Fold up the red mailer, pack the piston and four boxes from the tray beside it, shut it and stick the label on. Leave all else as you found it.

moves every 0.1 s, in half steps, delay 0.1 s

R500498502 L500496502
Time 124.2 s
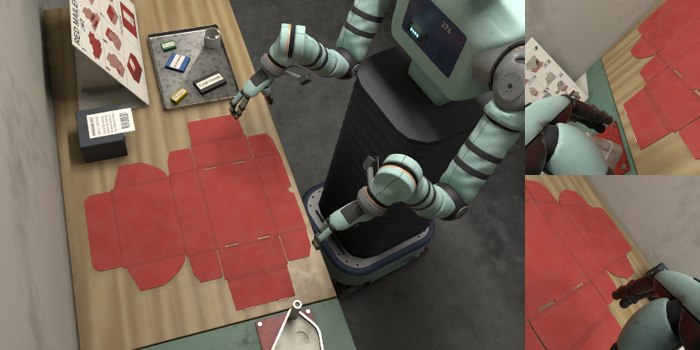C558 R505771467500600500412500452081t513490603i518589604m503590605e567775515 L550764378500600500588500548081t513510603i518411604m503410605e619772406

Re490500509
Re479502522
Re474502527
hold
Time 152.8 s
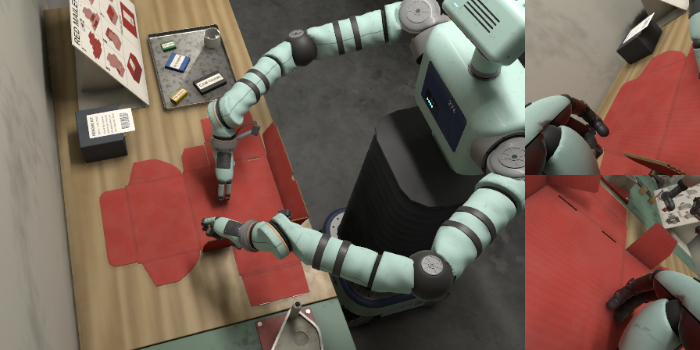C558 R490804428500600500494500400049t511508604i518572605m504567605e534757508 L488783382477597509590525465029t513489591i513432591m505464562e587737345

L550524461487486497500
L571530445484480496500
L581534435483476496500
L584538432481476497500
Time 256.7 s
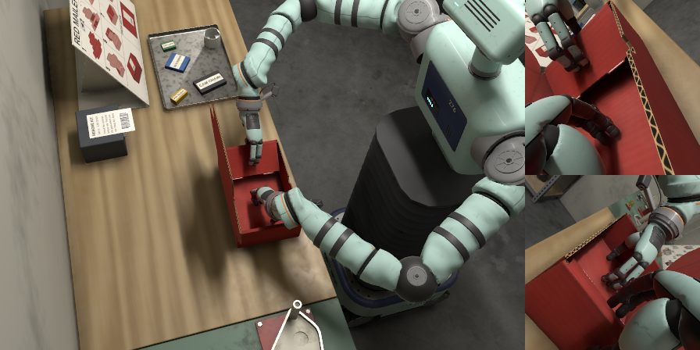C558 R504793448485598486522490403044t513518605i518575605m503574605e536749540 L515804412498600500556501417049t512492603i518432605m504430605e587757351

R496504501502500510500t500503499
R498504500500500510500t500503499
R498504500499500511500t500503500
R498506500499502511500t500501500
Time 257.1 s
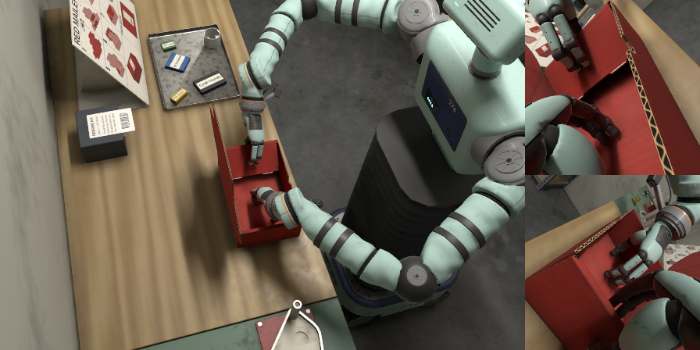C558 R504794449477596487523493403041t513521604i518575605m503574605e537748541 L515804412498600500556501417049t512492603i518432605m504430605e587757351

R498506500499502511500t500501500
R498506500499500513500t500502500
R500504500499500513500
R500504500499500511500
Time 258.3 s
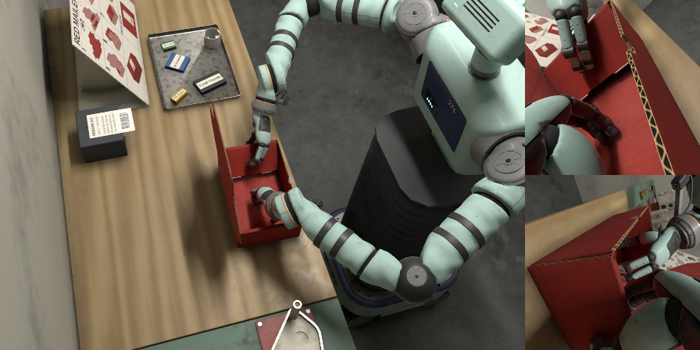C558 R504795449453586482525494403033t513526604i517573605m503571605e540751547 L515804412498600500556501417049t512492603i518432605m504430605e587757350

R500504498499502511500t501505499i500495500m500499500
R500504498498500509500t501506498i500495500m500498500
R498504499t501507498i500494500
Rt502509497i500493499m500498499
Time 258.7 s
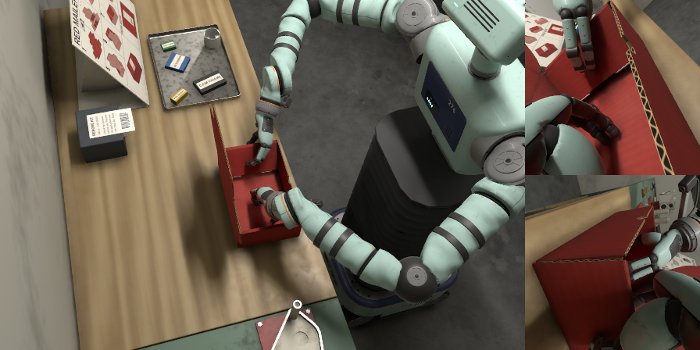C558 R504796449446582481524494403031t513527604i517571606m503570605e541753548 L515804412498600500556501417049t512492603i518432605m504431605e587757350

Rt502509497i500493499m500498499
Rt502510497i500492499m500497499
Rt502511497i500492500
Rt502512496m500498500
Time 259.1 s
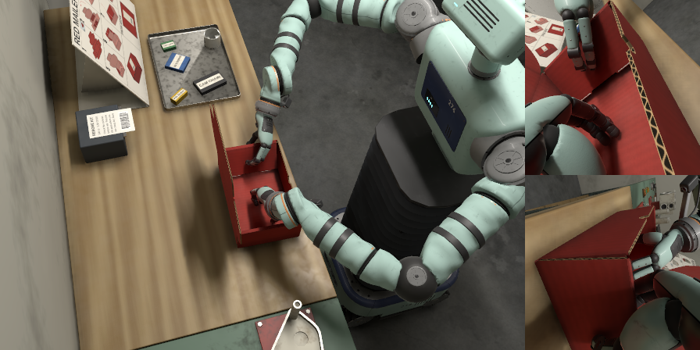C558 R504796449446582481524494403027t513529603i518569605m503567604e541753548 L515804412498600500556501417049t512493603i518432605m504431605e587757350

Rt502513496i499491499m500498500
Rt503514495i499491499m500497500
Rt503515495i499490499m500497500
R499508496t503513496i500492499
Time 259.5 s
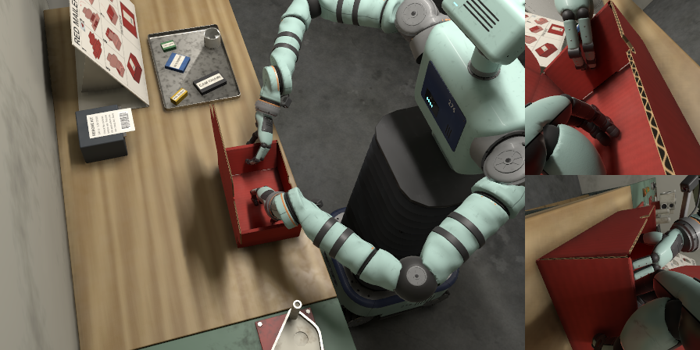C558 R504796450446582481524494403022t513530603i517565605m503565604e541753548 L515804412498600500556501417049t512493603i518432605m504431605e587757350

R499516496t503511496i500494499
R499520496t503509497i500497499
R499522496t503508498m500501501
R499520496i500497500
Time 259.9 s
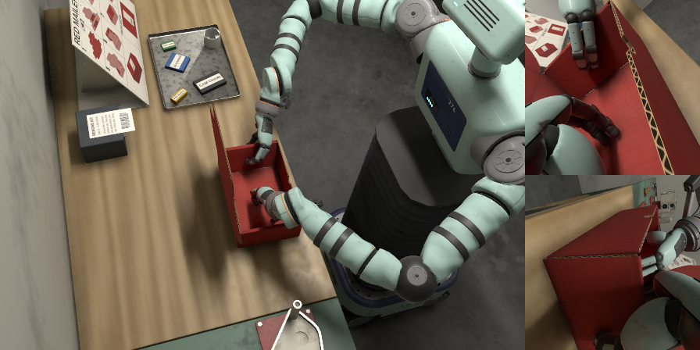C558 R504798450446582481524494403019t512532603i517563605m503563604e542754548 L515804412498600500556501417049t512493603i518432605m503431605e587757351

R499516496m500501500
R500516498i501496500
R498516499
R498518499502500500500t504508498
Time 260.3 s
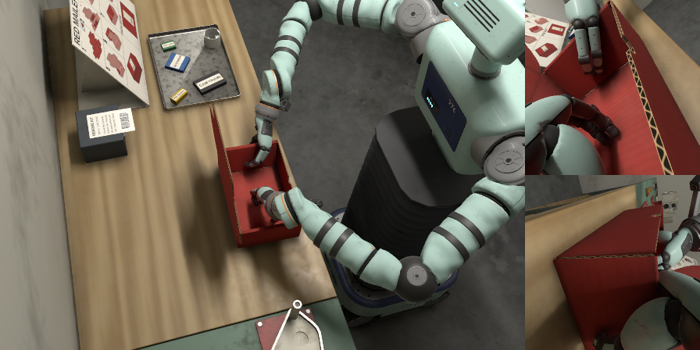C558 R504800450446582481524493403021t512531603i517566605m503565605e542756548 L515804412498600500556501417049t512493603i518432605m503431605e587757351

R498520499
R498524500t502508497i500494499
R496526501
hold
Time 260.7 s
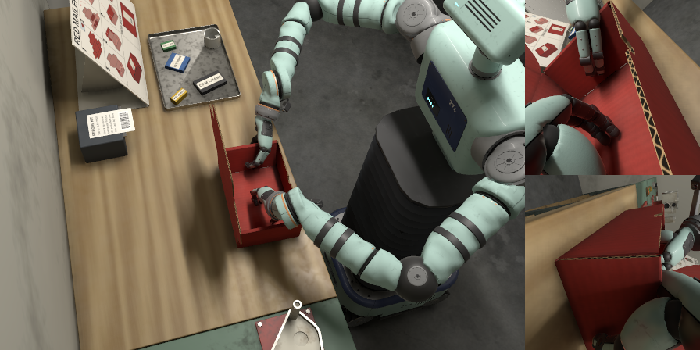C558 R504801450446582481524493403022t512531604i517566605m503565604e542756548 L516804412498600500556501417049t511492603i518432605m503430605e587757351

hold
hold
R495514503t503512496i501492499m500498500
R495506505t505521491i501485498m500494499
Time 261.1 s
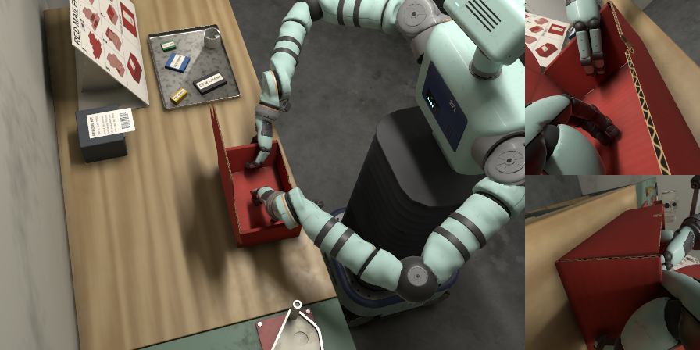C558 R504801450447583481524493403022t511531603i516566605m503565604e542756548 L516804412498600500556501417049t511492603i517431605m503430605e587757351

R495504505t506528486i501479496m501491498
R495500505
R495498505t505527485i500477494m500490497
R495498505m500489497
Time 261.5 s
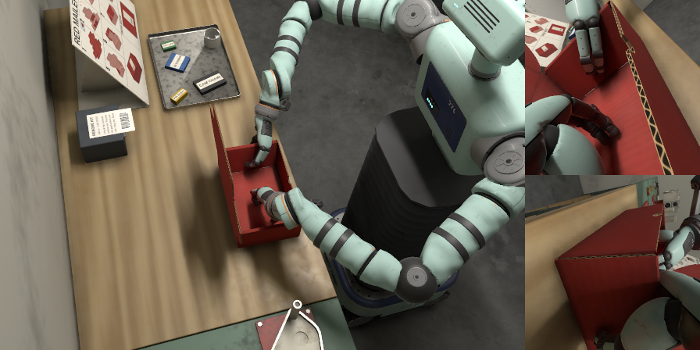C558 R504800450446583482524494403020t512533603i517566605m504565605e542755549 L515804412498600500556501417049t512492603i518431605m504430605e587757350

R498496507
R498492507t503526486
R498490507
R498488507
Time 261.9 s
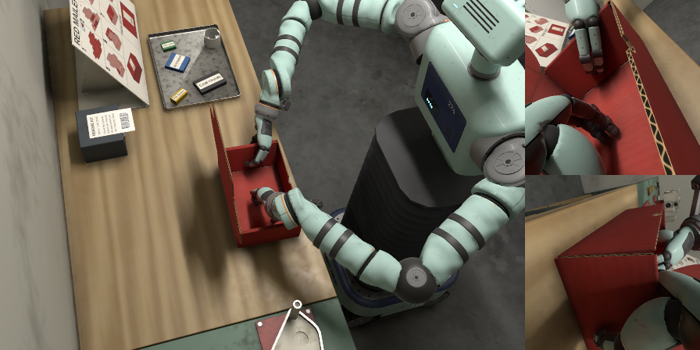C558 R504800450446582482524495403019t513534603i518566605m504564605e542755549 L515804412498600500556501417049t512492603i518431605m504430605e587757350

R497486505t503527485i499477494m500489497
R499486502
R500484502
R500482502t502528484
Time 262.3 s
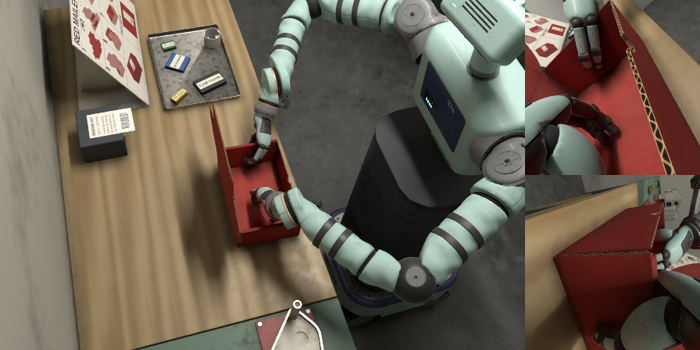C558 R503799451446582483524496403010t514536603i518559605m504559604e542754549 L515804412498600500556501417048t512491603i518430605m504430605e587757350

Rt501528484m500493498
Ri499485495
Ri499484494m500493498
Rt500526484m500492498
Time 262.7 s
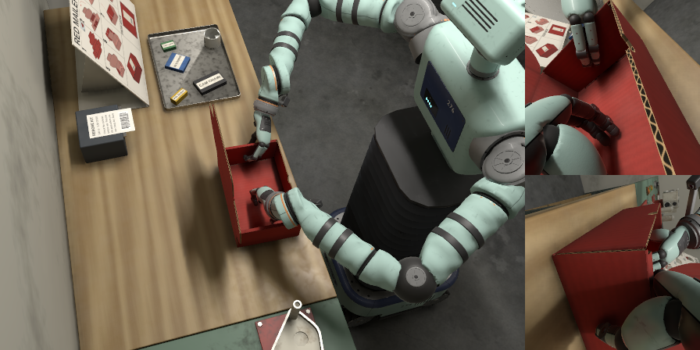C558 R503798452446582482524495403004t515539602i518555604m504557603e542753550 L515804412498600500556502417048t512492603i518431605m503431605e587757350

R503494495t499524487i500485495m500493498
R503498495t498519490i500489496m500495498
R503504495t497516492i500492497m500497499
R502508493t497514493i500494498m500498499
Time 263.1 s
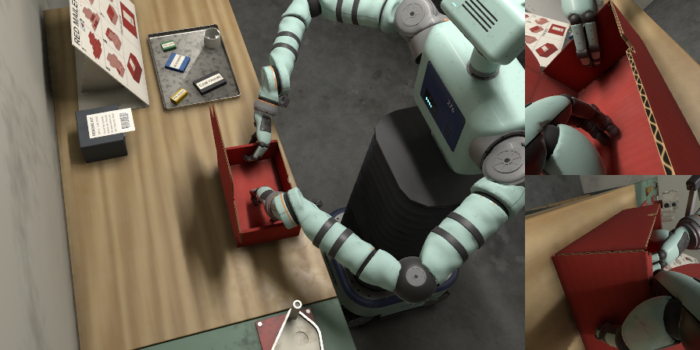C558 R503798452446582482524494403004t514538603i518555604m504556604e542754550 L515804412498600500556501417048t512492603i518431605m503431605e587757350

R502510493t497513494i500495499
Rt497512495i500497499m500499500
Rt497511495
Ri500498499
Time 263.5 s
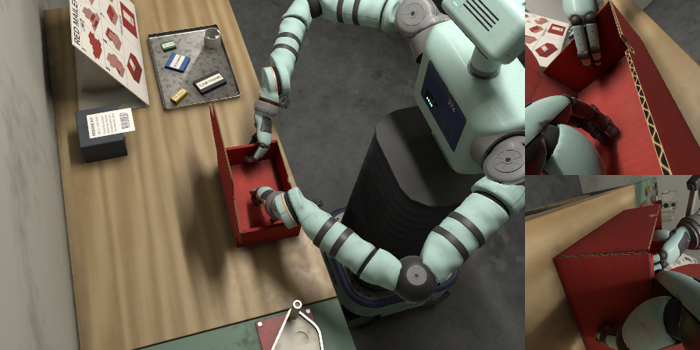C558 R503799452446582481524494403006t512537604i518555604m504556604e542754549 L515804412498600500556501417048t512492603i518431605m503431605e587757350

Rt498511496m499500500
Rt499515493i500497499m500499499
R499506496t501524487i499490497m500495498
R499504496t503530482i499486495m501493497
R499502496i499485495
R499500496m500493497
R499496496
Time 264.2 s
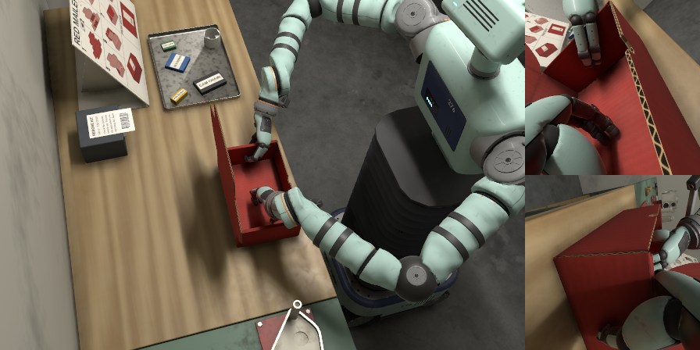C558 R503799452446582482524494403004t512539603i517554604m504556604e542754550 L515804412498600500556501417048t512492603i518431605m503431605e587757350

R499494496
R499494496i500484494
R501492498
R501488498
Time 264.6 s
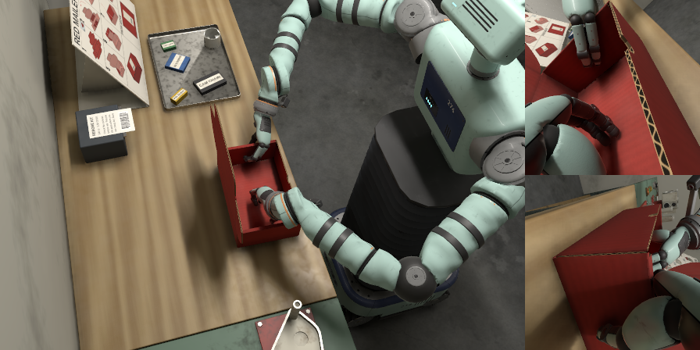C558 R503799452446582482524494403004t512539603i518555604m504556604e542754550 L515804412498600500556501417048t512492603i518431605m503431605e587757350

R501488498
hold
hold
R501492498
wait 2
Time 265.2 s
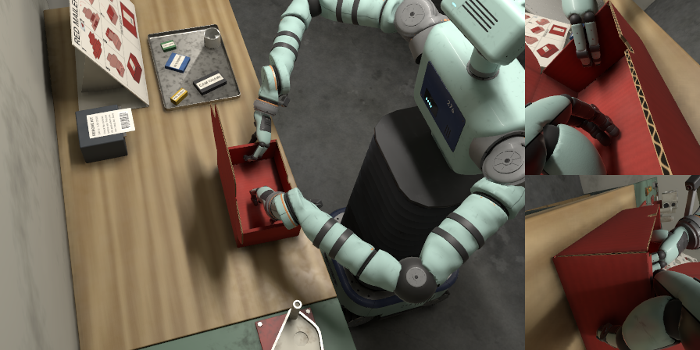C558 R503798452446582482524494403004t512539603i518555604m504556604e542753550 L515803412498600501556502417048t512492603i518431605m504431605e587757350

R501498498t501528482m500491497
R501504498
R501506496
R503508495
R503514495
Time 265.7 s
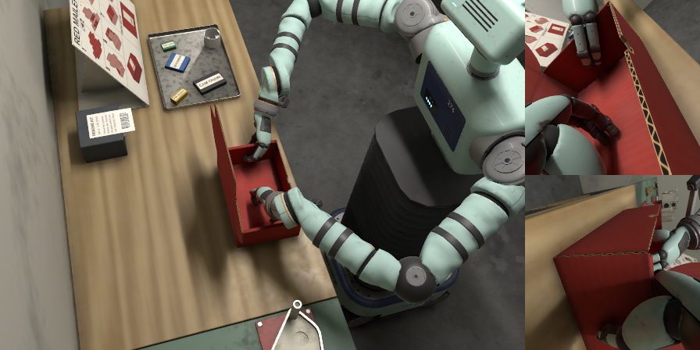C558 R503799452446582481524494403004t512539603i518555604m504556604e542754550 L515804412498600500556501417048t512491603i518431605m503431605e587757350

R501518494
hold
Rt507529482i499484493m500493497
hold
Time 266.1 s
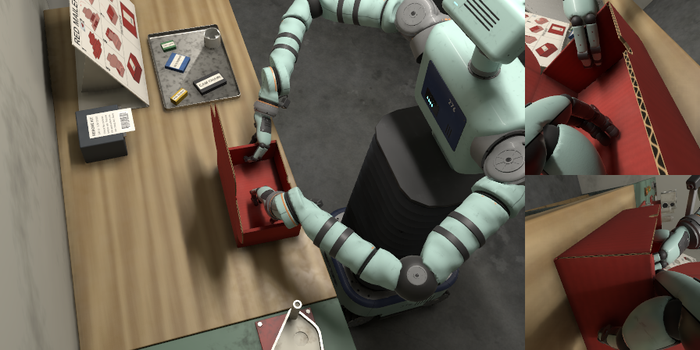C558 R503799452446582481524493403004t511538603i518554604m504555604e542754549 L515804412498600500556501417048t511492603i517431605m503431605e587757351

hold
Rt503516493i500492498m500497499
R501516494t499500500i501500500m501500500
R502518491t500499500i501501500m500501500
R500520492t500499499i500502500m500502500
R499520494t501501499i500503500m500503500
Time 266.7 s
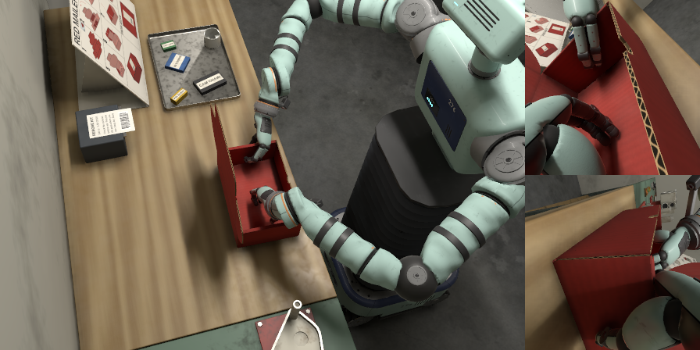C558 R504799451447582481524493403008t510534604i517554604m504555604e542755549 L515804412498600500556501417048t511491603i517431605m503431605e587757351

R499520494t501502498i500504500m500504500
R499520494t502490499i500510501m500509501
R499522494t504479499i500515501m500515501
R499522494t505471498i500519501m500519501
